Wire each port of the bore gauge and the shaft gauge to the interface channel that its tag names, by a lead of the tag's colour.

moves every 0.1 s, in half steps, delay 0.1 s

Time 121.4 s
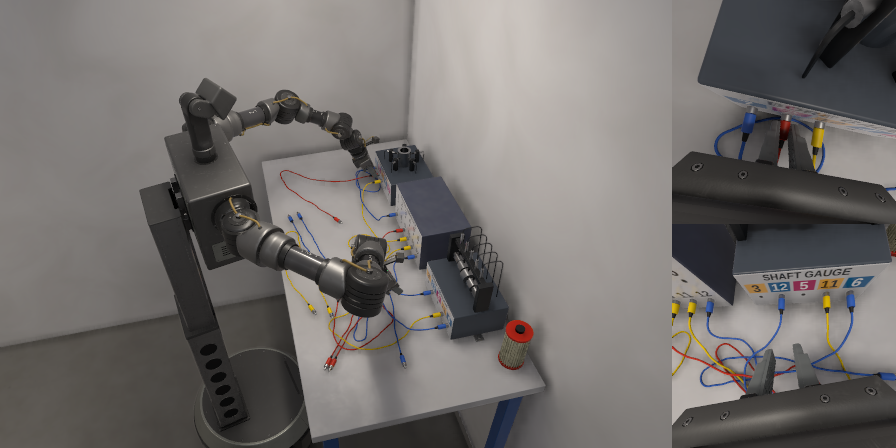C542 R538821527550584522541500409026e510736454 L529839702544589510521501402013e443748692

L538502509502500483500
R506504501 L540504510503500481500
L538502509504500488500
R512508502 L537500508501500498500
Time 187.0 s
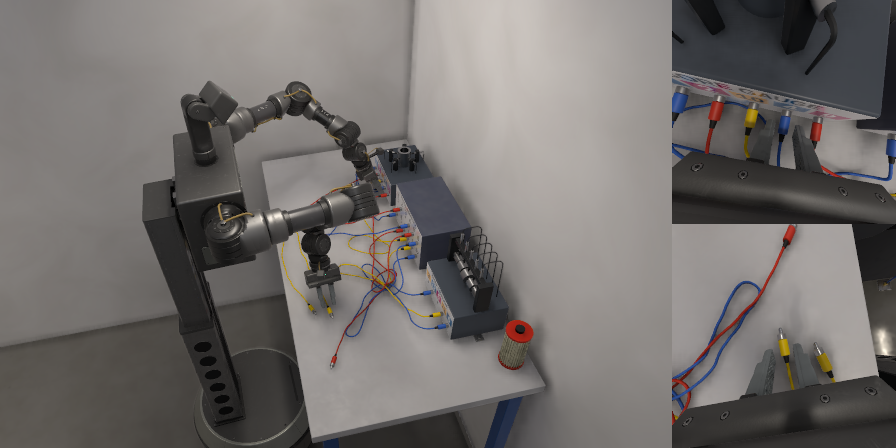C542 R482844527514589457405500469026e509740535 L531836678545589510521500402026e453739694

R501524494 L445460496499498497500
R498514499501500498474 L424466499500498496500
L408472499501498494500
R497498501500500500500 L405476500501498494500e437480546
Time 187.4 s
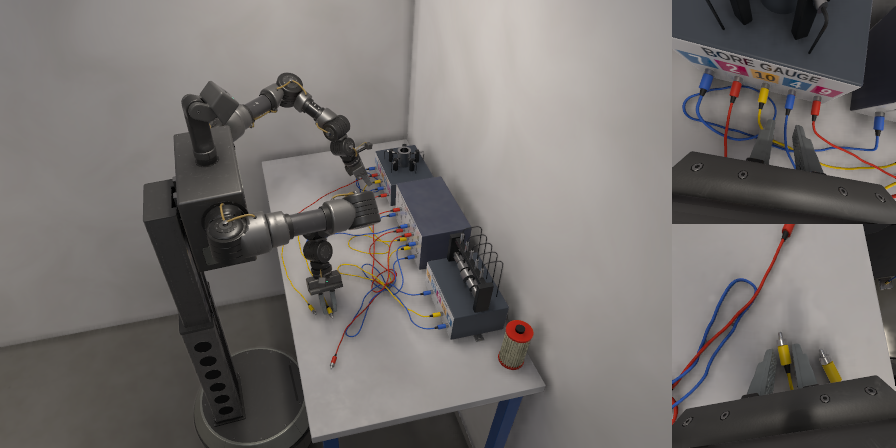C542 R482848526514589457405500469014e509744534 L517828677548587511522500402026e442734703

R500490500 L403478499501498494500
R506478501500498500500 L404478497503498495500
R519454503500490500500 L404480497502498496500
R532432508500482500500 L411482498500498496500
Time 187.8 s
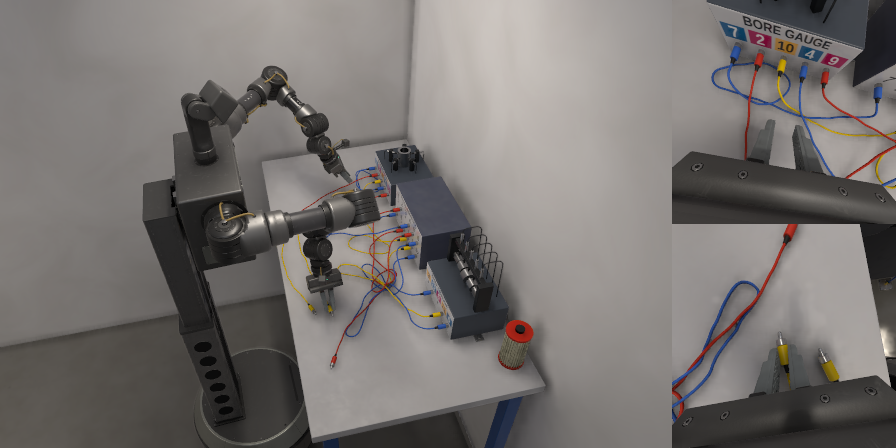C542 R484843526515589457406500466013e510739534 L497823677551585513524500403026e428732712

R545426512500472500500e502416492 L432486501500498496500
R556432513500466500500e499416488 L453490500
R562450514500464500500 L479496501
R567468515500462500500 L496500498
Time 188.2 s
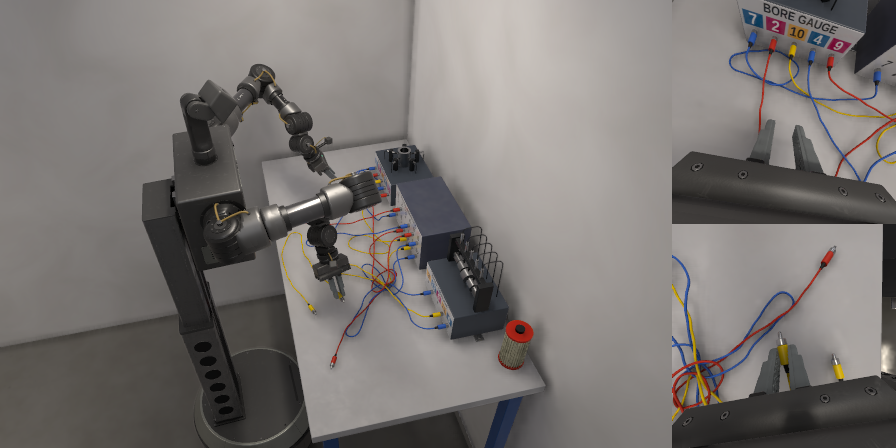C542 R494829529524589462416500446013e510723531 L486821677553584513524500403026e419732715

R569480516500462500500
R566488516500462500500
R563492517500462500500
R563492517501462498500
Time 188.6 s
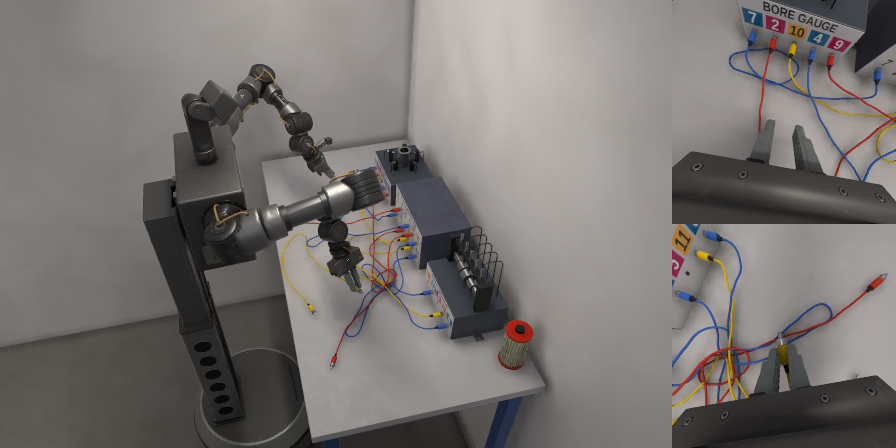C542 R509826533533589470434499425013e511718525 L486821677553584513524500403026e419732715

R563492517501462498500
R563492517501460498500
R563494517500460500500e511500445
R563494517500462500500e512508438
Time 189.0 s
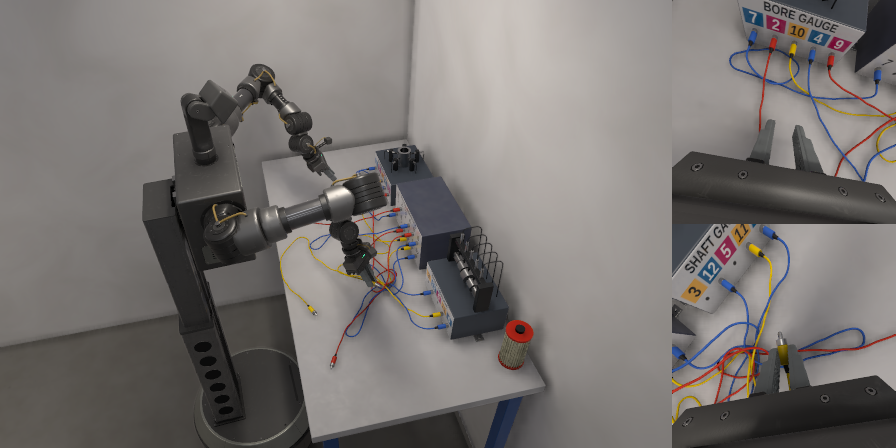C542 R520824536540589479454500411013e512716519 L486821677553584513524500403026e419732715

R561494518500462500500e511512436
R562492519501462498500e509514435
R562492519501462498500e507520429
R561496518500460500500e506528429
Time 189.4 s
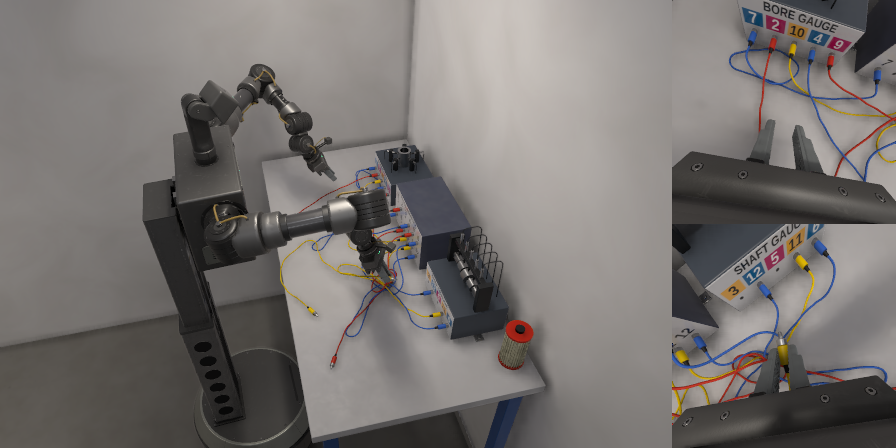C542 R535823541545589492483500402013e515720503 L486821677553584513524500403026e419732715

R561510518500460500500e504530441
R559526517502462501500e503536454
R552554518503466499500e505560464
R546574515501470498500e501576471
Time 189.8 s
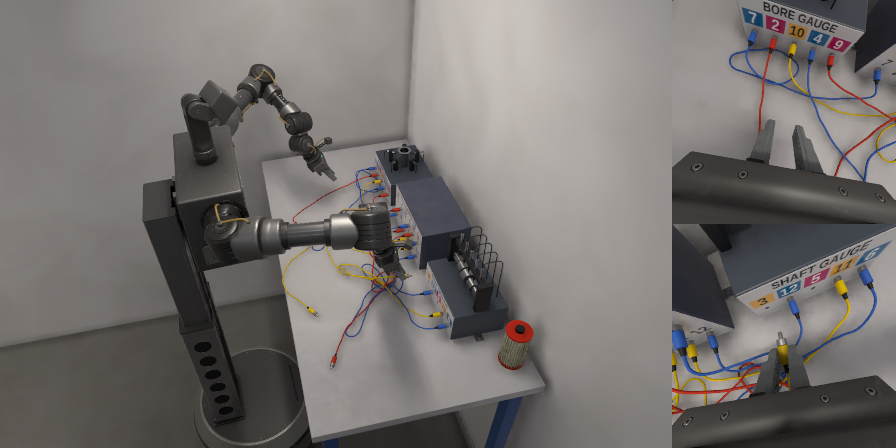C542 R547828544545589504509500400013e516728493 L486821677553584513524500403026e419732715

R533568510501478498500e502564483
R520548506500486500500e498542495
R507526504500492500500
hold
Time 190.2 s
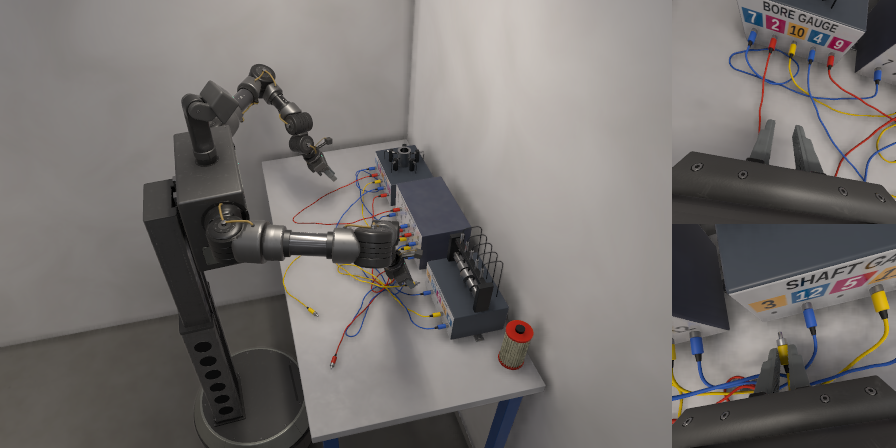C542 R552839546544589509520500402013e516738491 L486821677553584513524500403026e419732715

hold
hold
hold
R522500505501500498500
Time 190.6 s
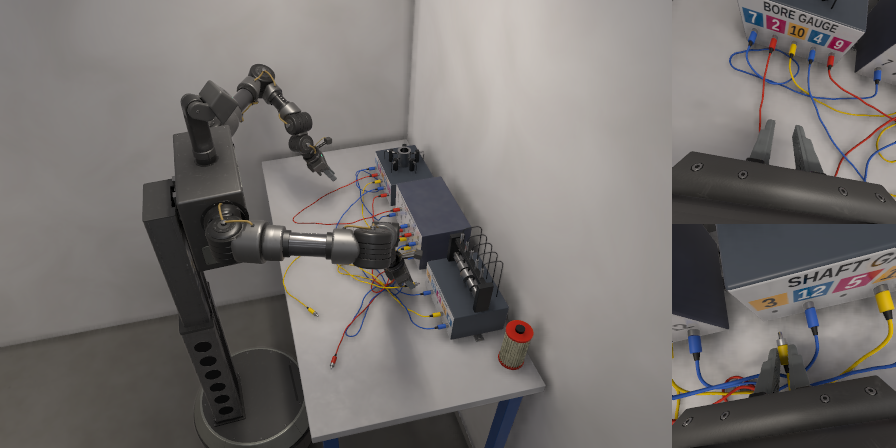C542 R552839546545589509521500402013e516738491 L486821677553584513524500403026e419732715

R544498511
R542498511501500498500
R526498507
R522500505501500498500
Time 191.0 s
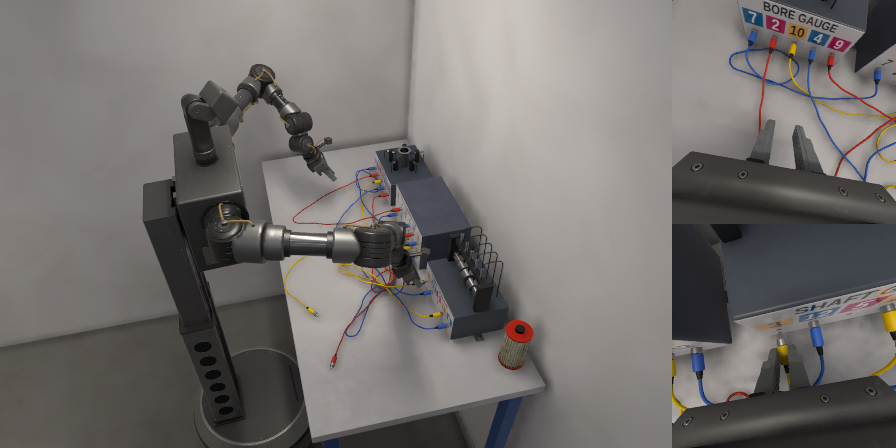C542 R559839548545589510521500402013e516739493 L486821677553584513524500403026e419732715

R526500507 L498498499
R538500509501500494500
R549500510
R549500510
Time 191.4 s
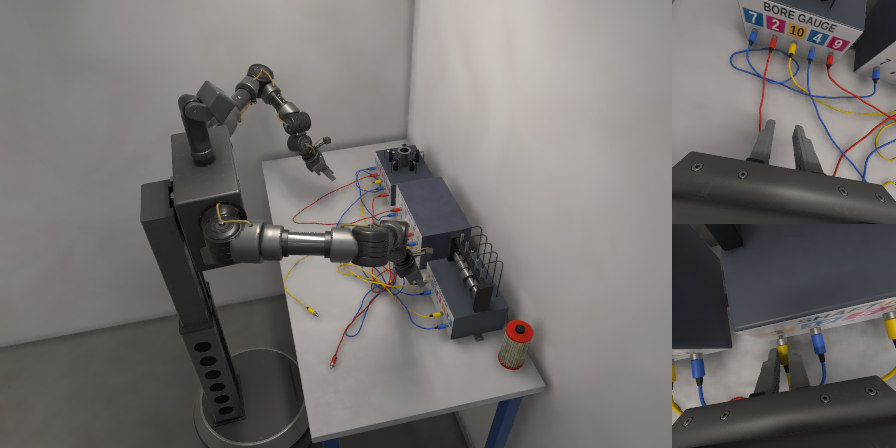C542 R561839548544589509522499402013e516740495 L485820676553584513524500403026e419732715

R543500509
R518500505503502495500
R500500500502502496500
R496500498
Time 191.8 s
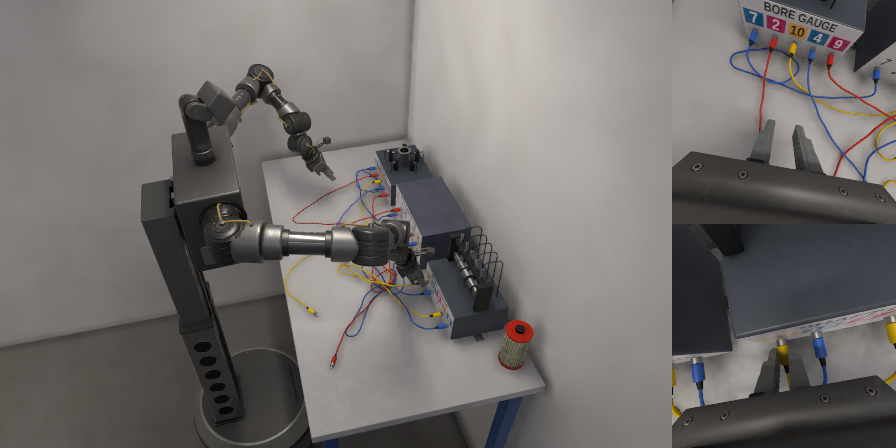C542 R562839548545589509521499402013e516740495 L486821677553584513524500403026e419732715

R496498500501500498500
hold
hold
R497498501500500500513
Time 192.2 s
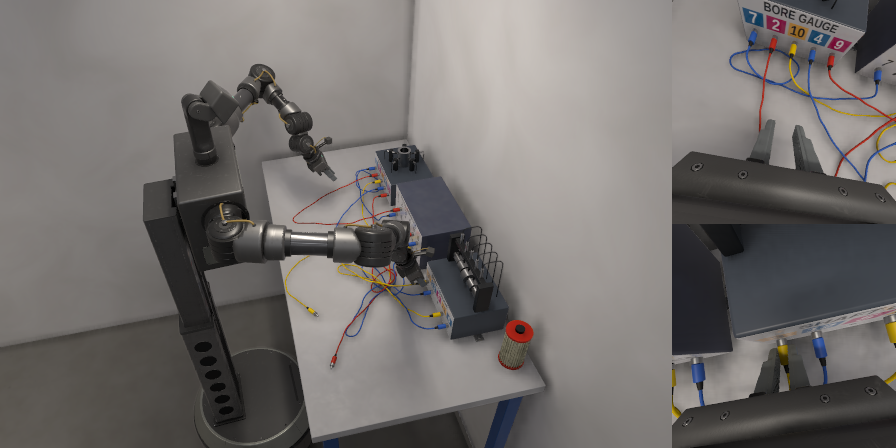C542 R562839548545589509521500402013e516740494 L486821677553584513524500403026e419732715

hold
hold
hold
R498498499
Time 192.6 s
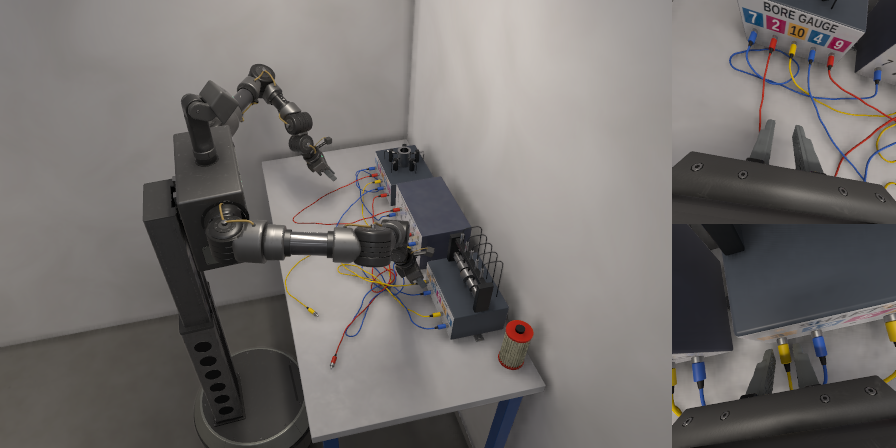C542 R561839548545589509521500402026e516740494 L486821677553584513524500403026e419732715

R496490498
R490478497
R477458492502502501500e499462484
R464444486500508500500
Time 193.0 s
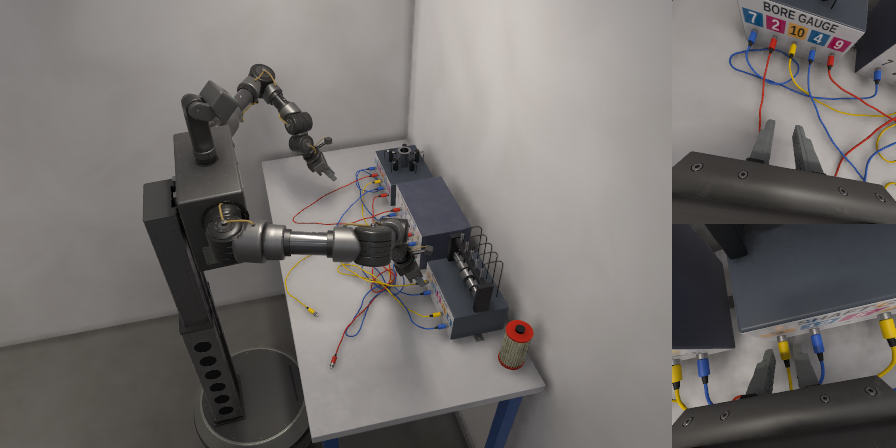C542 R559834548545589509520500402026e516736492 L486821677552584513524500403026e419732715

R458440476500518500500
R456450468500528500500
R460472461500536500500
R459494458500540500500
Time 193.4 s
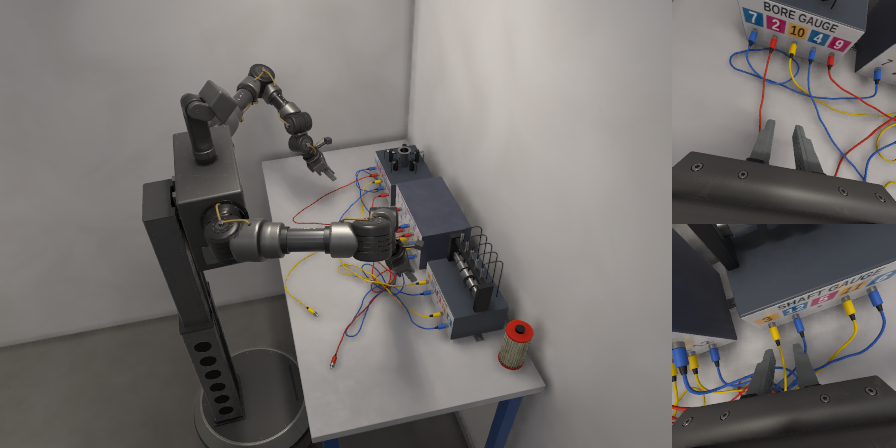C542 R550824541546589501502500400026e515729489 L486821677553584513524500403026e419732715

R459506458500540500500
R457510457499540502500
R457510457499540502500
R455510456499540502500e502498522
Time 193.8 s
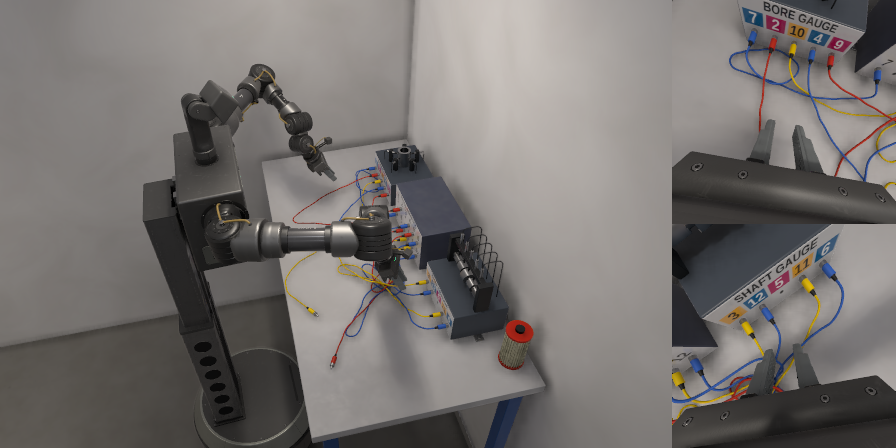C542 R542826532544589488473501404026e516730491 L486821677553584513524500403026e419732715

R455508456498540499500e501484532
R454508458498540499500e500480530
R454508458499542502500e499478531
R456508459499542502500e500484522
